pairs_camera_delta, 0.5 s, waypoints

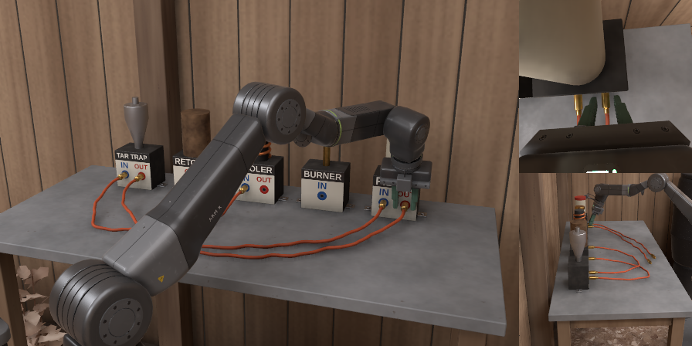R 346 72 1415, 12 76 64, 95 9 -30, 30. Base. Camera 589, -1 -94 -33

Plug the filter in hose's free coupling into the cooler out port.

position x=-73 y=-19 z=-36 rotation rx=+0.0 ry=-14.4 rz=-4.8 | base forward=+0 left=+0 turn_left=+0.0
